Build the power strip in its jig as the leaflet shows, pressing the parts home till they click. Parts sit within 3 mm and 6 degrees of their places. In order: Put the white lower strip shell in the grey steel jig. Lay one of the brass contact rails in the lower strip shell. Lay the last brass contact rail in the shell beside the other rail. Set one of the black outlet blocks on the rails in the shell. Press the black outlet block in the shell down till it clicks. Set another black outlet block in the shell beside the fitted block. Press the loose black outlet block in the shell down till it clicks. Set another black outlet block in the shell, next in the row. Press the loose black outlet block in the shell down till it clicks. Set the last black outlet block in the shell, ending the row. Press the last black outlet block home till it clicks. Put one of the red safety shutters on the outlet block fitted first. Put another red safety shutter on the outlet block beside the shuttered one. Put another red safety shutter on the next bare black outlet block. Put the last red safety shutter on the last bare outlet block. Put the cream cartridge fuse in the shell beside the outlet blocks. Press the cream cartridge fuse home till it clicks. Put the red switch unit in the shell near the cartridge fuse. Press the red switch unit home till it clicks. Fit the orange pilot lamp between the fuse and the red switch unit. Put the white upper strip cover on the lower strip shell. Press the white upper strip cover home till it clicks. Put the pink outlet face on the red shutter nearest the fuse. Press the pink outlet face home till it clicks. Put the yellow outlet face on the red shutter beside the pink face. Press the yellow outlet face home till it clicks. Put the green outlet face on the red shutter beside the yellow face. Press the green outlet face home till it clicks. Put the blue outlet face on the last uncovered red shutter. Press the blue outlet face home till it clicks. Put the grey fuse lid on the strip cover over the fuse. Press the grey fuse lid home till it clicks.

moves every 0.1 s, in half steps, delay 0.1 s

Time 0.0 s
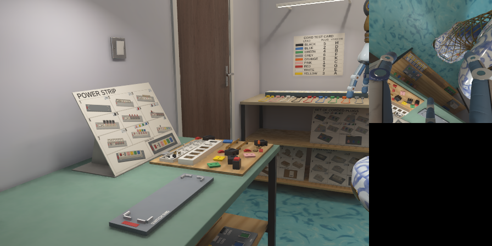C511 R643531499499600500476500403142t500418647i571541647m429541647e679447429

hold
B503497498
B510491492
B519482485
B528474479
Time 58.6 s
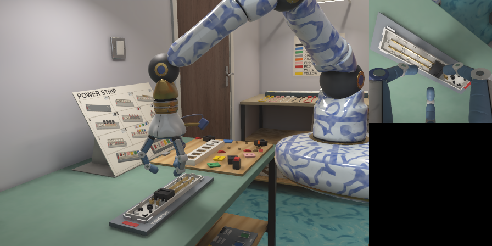C511 R491569447500600499455499411054t500465637i530518637m470518637e560463444

R561498586502486498500e526460540
R563498586500484498500e521462543
R563500588500484498500
R563500588502486498500
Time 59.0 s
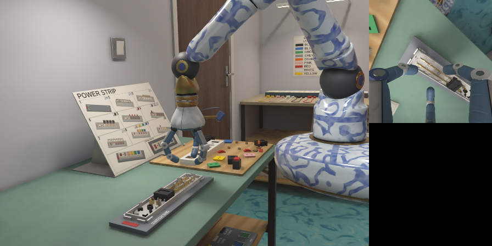C511 R504568465500600499464499407055t500465637i530518637m470518637e566454453

R561500588502486498500
R561500584500486500500
R563500586500486500500e521478545
R561498586502486498500
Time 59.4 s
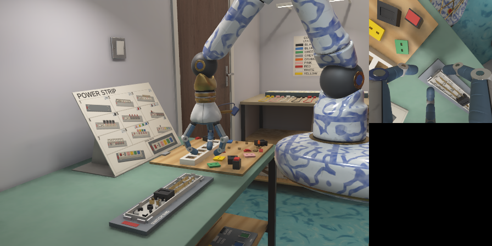C511 R517568483499600499475499403055t500465637i530518637m470518637e570447464

R561500586502484498500
R561504586500486498500
R555514578500488498500
R546524565502490500500
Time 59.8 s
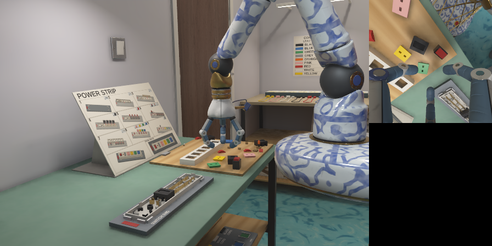C511 R530569501500600499485499401055t500465637i530518637m470518637e575444474

R531534544
R519538525e467518512
R507536510
R504528504
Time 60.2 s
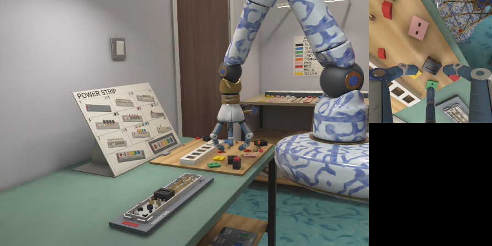C511 R537575511500600500490500401055t500465637i530518637m470518637e571445480

R502516500
hold
hold
hold
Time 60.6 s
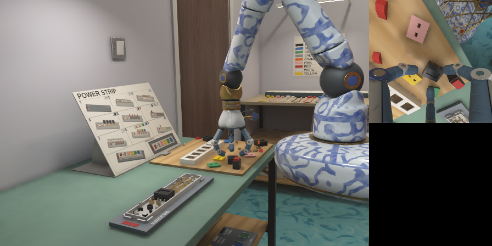C511 R538579512500600500490500401055t500465637i530518637m470518637e567447481

R500492500500508500500
R500484500500520500500
R500482500500538500500
R500484500500554500500
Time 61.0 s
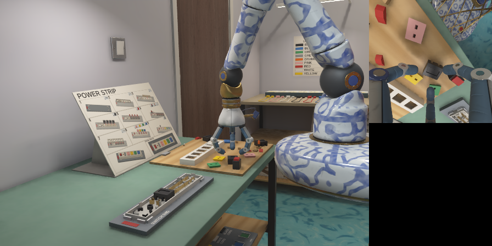C511 R538577512500600500480500402055t500465637i530518637m470518637e569447480

R500484500500564500500
R500482498500566500500e504500472
R502482498500566500500
R504486494500568498500
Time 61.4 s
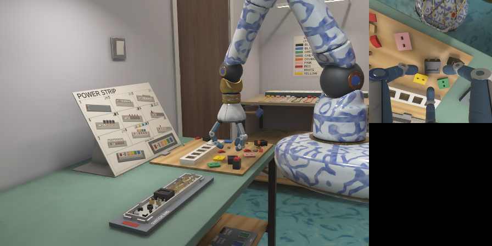C511 R538574512499600500438500421055t500465637i530518637m469518637e570446476

R504498494500570498500
R504510494500568500500
R502516496500568500500e477516479
R502518500500566500500e473520476
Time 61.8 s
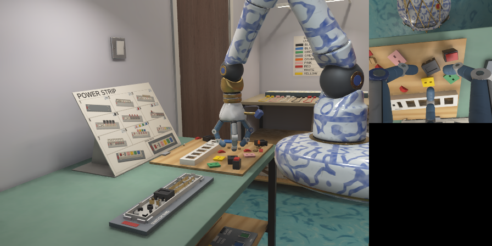C511 R539574510500600500408500462055t500465637i530518637m469518637e570447471

R500516500500560500500
R500514500500552500500
R500514500500536500500
R500516500500520500500
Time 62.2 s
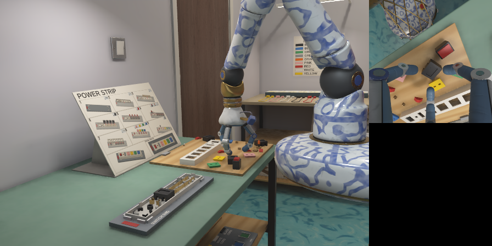C511 R539577510500600500400500503055t500465637i530518637m469518637e565451467

R500510500500510502500
hold
hold
R502506500
